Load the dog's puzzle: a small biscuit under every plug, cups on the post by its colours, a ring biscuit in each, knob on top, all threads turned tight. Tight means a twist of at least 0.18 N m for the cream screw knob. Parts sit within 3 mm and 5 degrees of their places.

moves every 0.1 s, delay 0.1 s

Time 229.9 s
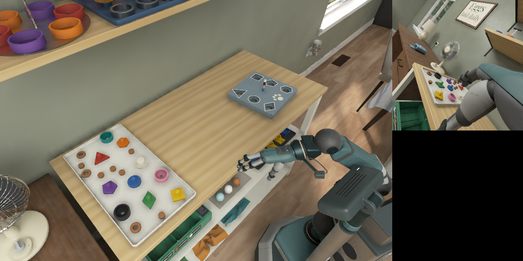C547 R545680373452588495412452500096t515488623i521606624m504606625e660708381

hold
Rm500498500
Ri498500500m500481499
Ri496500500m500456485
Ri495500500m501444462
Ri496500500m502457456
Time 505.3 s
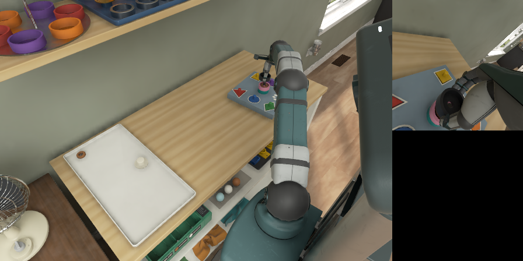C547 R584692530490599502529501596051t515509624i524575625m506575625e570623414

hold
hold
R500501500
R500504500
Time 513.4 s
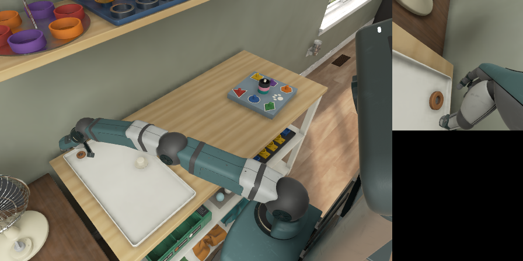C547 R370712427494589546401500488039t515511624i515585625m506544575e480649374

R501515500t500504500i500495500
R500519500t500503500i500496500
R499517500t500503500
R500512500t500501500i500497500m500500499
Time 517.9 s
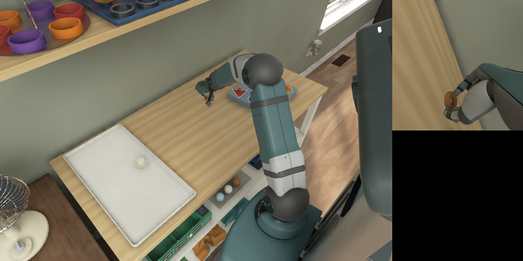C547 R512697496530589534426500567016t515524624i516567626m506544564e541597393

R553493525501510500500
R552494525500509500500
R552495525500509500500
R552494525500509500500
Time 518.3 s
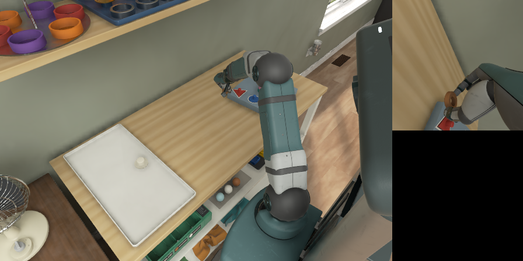C547 R534695506535589529436500577016t515524624i516567626m506544564e548599397

R552493524500508500500
R552494524501508499500
R552495524501508500500
R552496524500508500500
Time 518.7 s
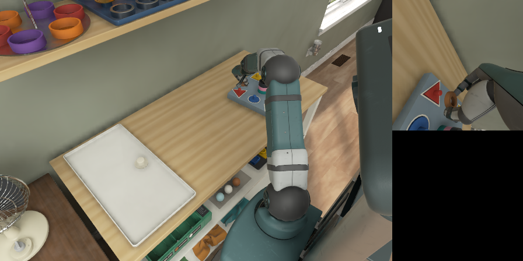C547 R556692517539589525446500584016t515524624i516567626m506544564e556604402

R550498524500507500500
R547501522501507500500
R537505517501505500500
R525508511500503499500
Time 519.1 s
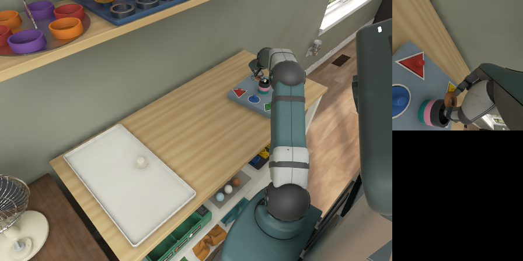C547 R577691527541589520456500590016t515524624i516567626m506544564e564613409

R512506505
hold
R501499500501500500500
hold
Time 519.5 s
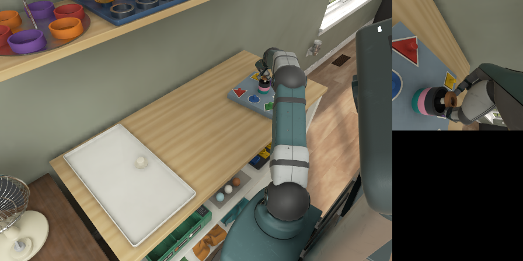C547 R583694530542589519458501591016t515524624i516567626m506544564e566618412

R500500500
R499502500
R499504500
R500509500t502507499m500501500
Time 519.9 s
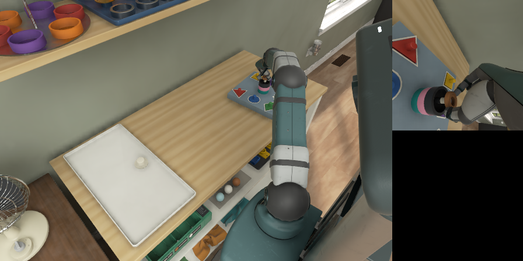C547 R584694530542589519459500591016t515524624i516567626m506544564e566617412

R500511499
R500508499
hold
hold
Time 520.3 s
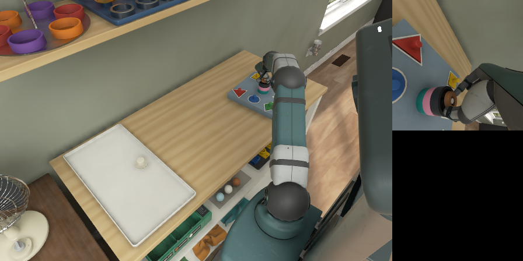C547 R584698530542589519459500591016t516525624i516567626m506545564e566619412

hold
R500501500t500503499i500497499
Rt500499500i500499500
Rt500498500i500502500
Rt500496500i500504500
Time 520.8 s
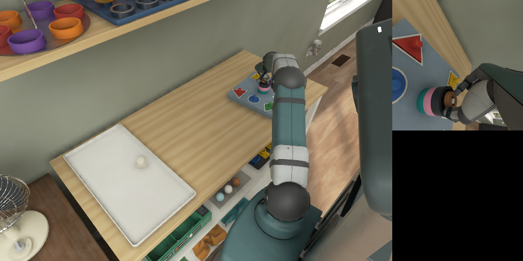C547 R584698530542589519459500591018t516523624i515568626m506545564e566619413

Rt500490500i500512500m500499502
R499499499t500488500i500513500m500499505
R493494495500500501500t500492500i500510500m500499507
R484488488500500502500i500504500m500500506
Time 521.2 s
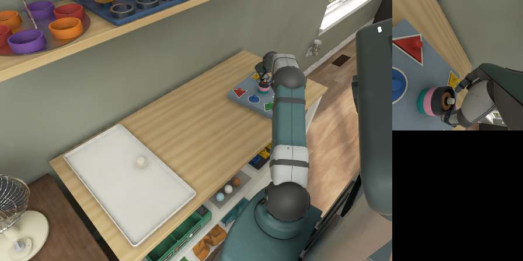C547 R583698529542589519459500591033t516514625i515580626m506544568e566619412

R473488479499499503500m500500505
R463492471499499504500
R459497468499498504500t499500500
R457500467499498504500
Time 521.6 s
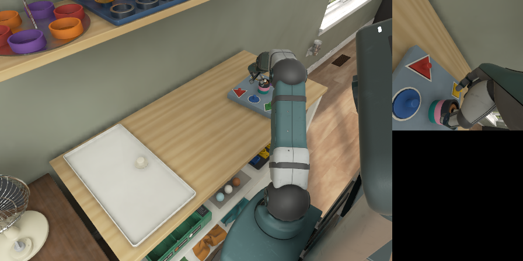C547 R570694519537591519457498590036t516512624i515582626m506543574e562609406

R456502467498498505500
R456503467498498505500
R456504467498497504500
R457504467498497504500
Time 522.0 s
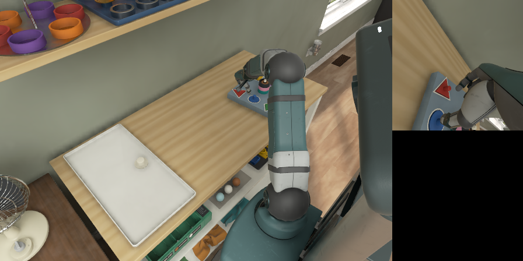C547 R552695505531593519455497589036t515512624i515582626m506544574e556599397

R456504467498497505500
R455504467498497505500
R455504466497496504500
R456504467497496504500
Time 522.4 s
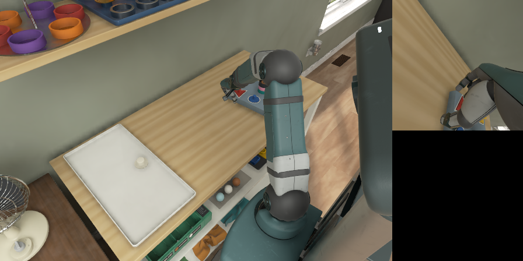C547 R533696491524595518450496587036t515512624i515582626m506544574e550593390

R456503467497496504500
R455503467497495504500
R455504466497495504500
R456504467497495504500
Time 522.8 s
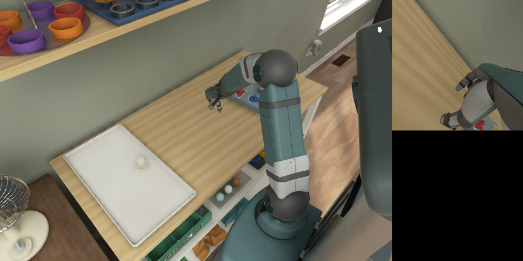C547 R515698476518597516445496583036t515512624i515582626m506544574e544589383

R455504467497494504500
R455504467497494504500
R455504466497494503500
R455504466497494503500
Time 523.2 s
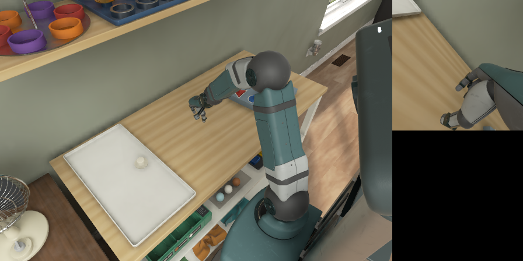C547 R496700462511598513438497579036t515512624i515582626m506544574e539587378

R455504466497494503500
R454504466496494503500
R454504466496494503500
R454504465497494503500
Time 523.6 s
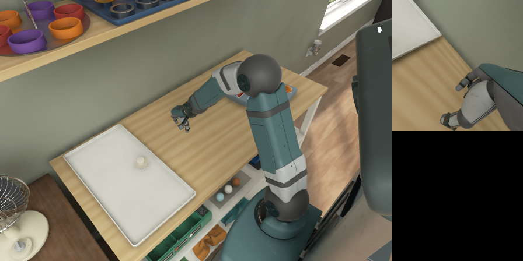C547 R477701448506599509432498573036t515512624i515582626m506544574e533587374

R455505465497494503500
R455505466496494502500
R455506466496493502500
R455507466497493502500
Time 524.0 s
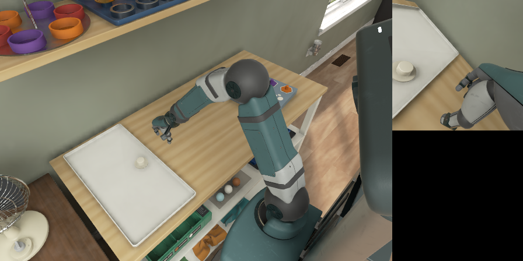C547 R459704434503600504425499566036t515512624i515582626m506544574e526588371

R457509466497494502500
R460510469497494502500
R468511475498495501500
R478509483499496501500
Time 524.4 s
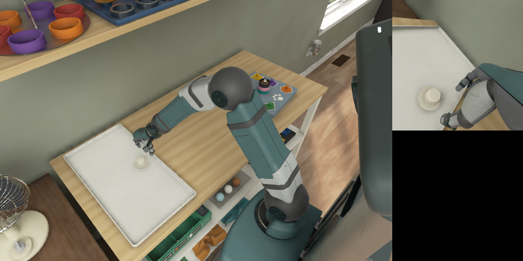C547 R441708420500600501419500559036t515512624i515582626m506544574e517592369

R488505491
hold
hold
hold
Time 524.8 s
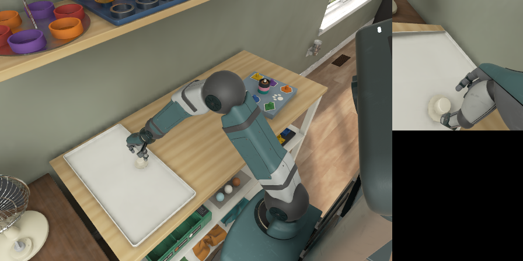C547 R437710417500600500418500557036t515512624i515582626m506544574e513594369

R500506499t500505500i500495500
R500513499
R500517499
R500517499t500504500i500494500
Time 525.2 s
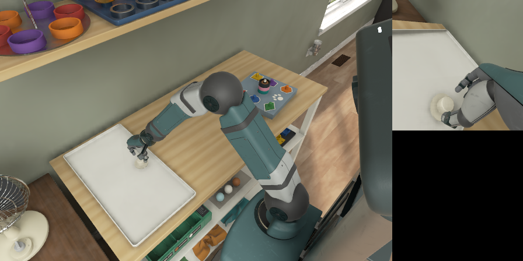C547 R437713417500600500418500557030t515516625i515578626m506544574e512595370

R500513500t500504500i500494500
R500509500t500504500i500494500
Rt500504500i500494500
R500501500t500504500i500494500
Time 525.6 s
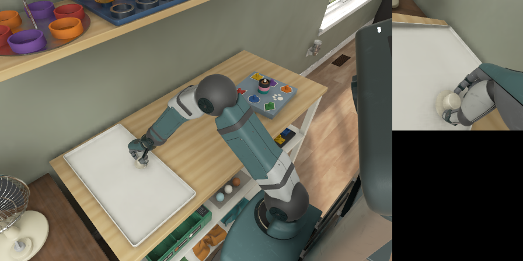C547 R437718417500600500418500557023t515520625i516571626m506544574e509598371

Rt500505500i500494500
Rt500505500i500493500
Rt500502500i500498500
Rt500504499i500495498
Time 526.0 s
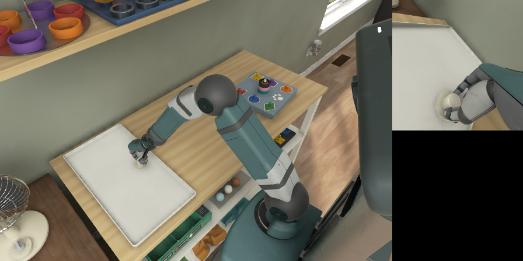C547 R437718417500600500418500557017t515523625i515566626m506544574e509598371

Rt500508498i501491497m500500497
hold
R501498501t501509498i501491498m500500497
R505490504500501500500m500500497
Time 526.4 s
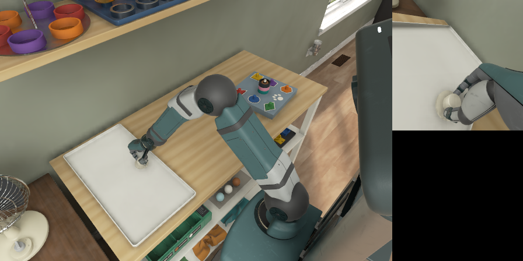C547 R437718417500600500418500557016t515523624i515565625m506544571e509598371

R511480508500503500500m500500497
R523476518500506500500m500500497
R534477526500508500500
R541482532500510500500m500500497
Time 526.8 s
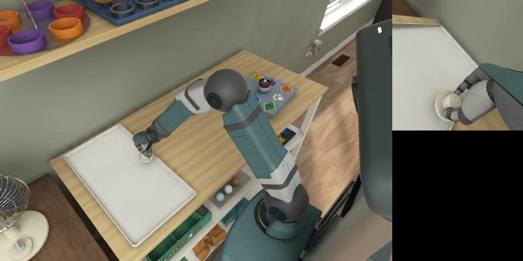C547 R444710422499600500422500562016t515524624i515565626m507544568e515594371

R544486534500511499500
R545489535500511499500
R545491535500511500500t500508499m500500497
R546492536500512500500
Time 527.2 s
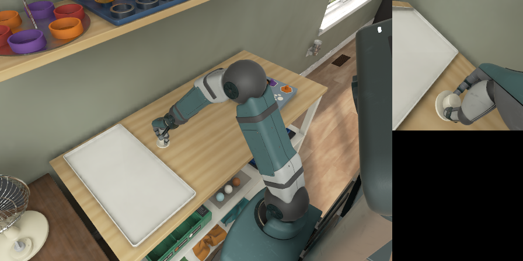C547 R462705436500600500432500574016t515524624i515565626m507544565e525589372

R546493536500512500500
R546493536500512499500t500509498m500501499
R547493536500512499500
R547493536500512500500
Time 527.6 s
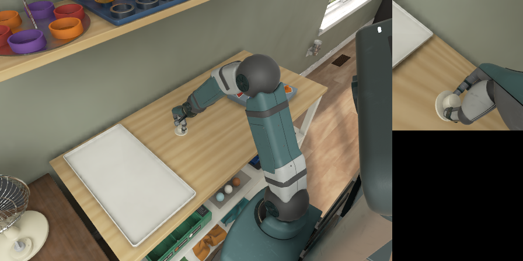C547 R481702451500600499447500585016t515523625i515565626m507544563e533587375

R547493535501511500500
R547494535500511499500
R547494535500511499500
R547494535500511500500
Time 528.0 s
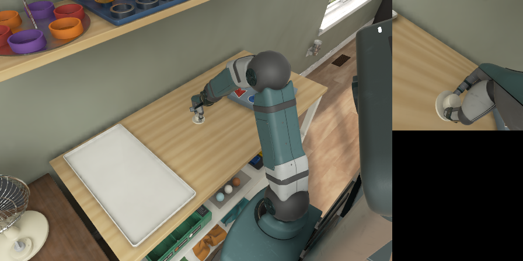C547 R500699465500600499462500593016t515523624i515565626m507545563e539587379

R547493535501510500500
R546493535501510500500
R547493535500510500500
R547493534500510500500
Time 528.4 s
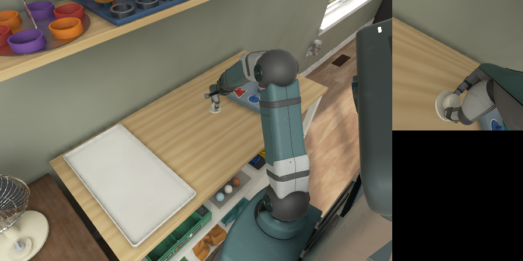C547 R519696480499600500477500597016t515523624i515565626m507545563e545589384

R546493534500509500500
R546493534501509499500
R547493534501508499500
R547493534500508500500
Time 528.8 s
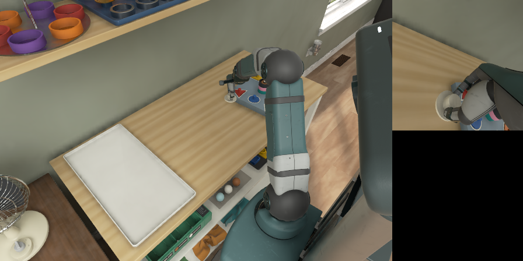C547 R538693495500600500491500600016t515523624i515565626m507545563e551593391

R546493534500508500500
R546494534501508500500
R546494533501507500500
R546494533501507500500
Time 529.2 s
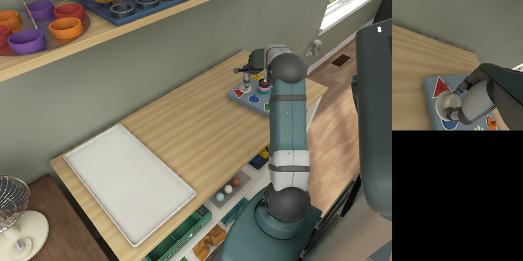C547 R557690510500600500503500600016t515523624i515565626m507545563e558600399

R546495534500507500500
R545498533500506500500
R542501531501505499500
R532504523501504499500
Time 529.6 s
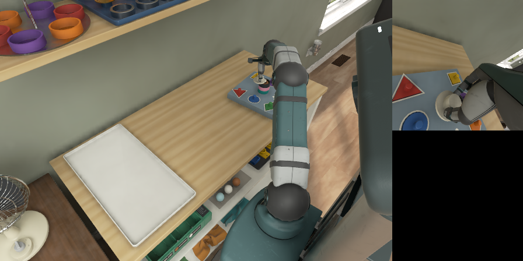C547 R577689524500600499513501599016t515523624i515565626m507545563e565613409

R521507515501503500500
R511505508
hold
hold
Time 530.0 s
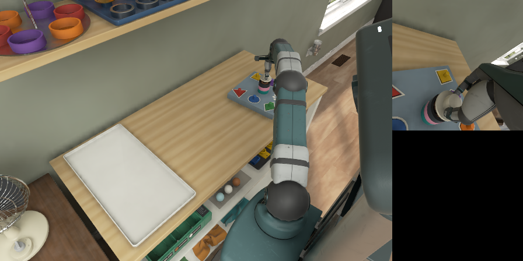C547 R584691530500600500516501599016t515523624i515565626m507545563e569624415

hold
R499503500
R499506500
R499507500
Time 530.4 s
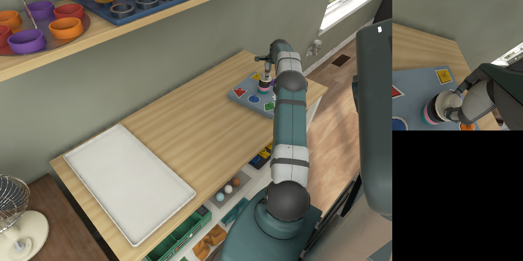C547 R584692530500600500516500599016t515523624i515565626m507545563e569624415

R499505500
R500503500
R500501500
hold
hold
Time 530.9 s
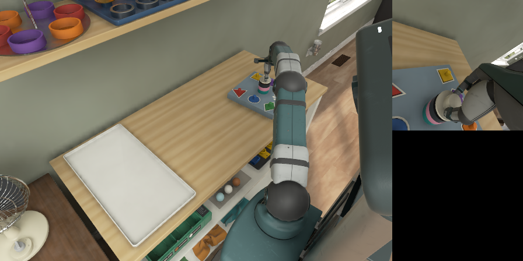C547 R584694530500600500516500599017t515523624i515566626m507545563e569625415

Rt500504499i500496499
Rt500501500i500500501
Rt500498500i500502500
Rt500496500i500504500
Rt500495500i500504499
hold
R500499500t500501500i500504500m500499505
Rm500499506
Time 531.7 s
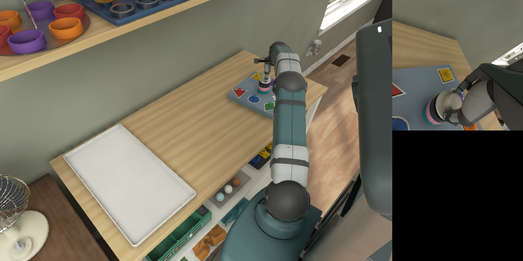C547 R584694530500600500516500599024t515519624i515570625m507545563e569625415

R506499503m500500506
R516499508500502500500m500500506
R512499510t500501500m500500505
R495500508500499500500t500504500
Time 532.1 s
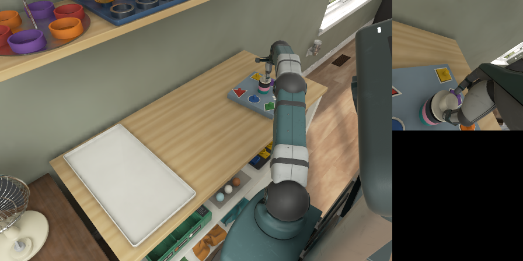C547 R587693532500600500517500599026t515518625i515573626m507544570e571628416

R480500506500497500500t501506500
R474501508501496500500t505508500
R478501501t509512500
R488501483t509516499
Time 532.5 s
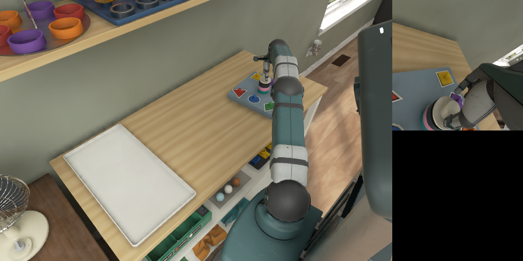C547 R582693534500600500514500599033t509510625i515573626m507544573e569632418

R502500472500501500500t503508499
R514498479500502500500t500500499m499500501
R521501491499503500500t498497500
R526502493499504500500t498496500i499495499
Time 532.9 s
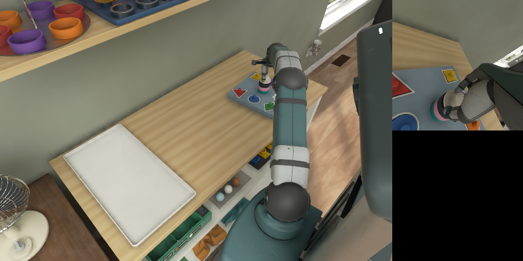C547 R581693527500600501514499599020t517525624i516577626m507544573e568619413

R524501498499504500500i500492499
R514500518500502500500i500490499
R499502529500499500500i500497499
R486503520500497500500i499500500
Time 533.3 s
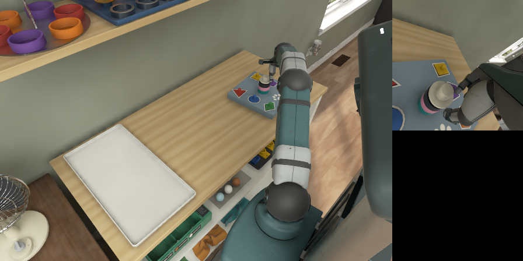C547 R589693529500600500519500598021t515521624i515572625m506544574e572624414

R478499508500497500500i500501500
R474500507501497500500t506505500
R477500503501497500500t509509500
R486500484t509515500
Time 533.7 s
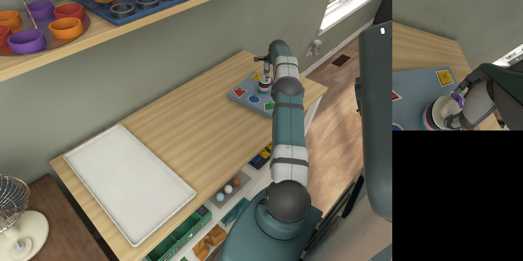C547 R582694534500600500515500599033t509510624i515572625m506544574e569632418

R501500471500501500500t504508500
R513498478500503500500t500501500
R521501491500504500500t498498500
R526502493499504500500
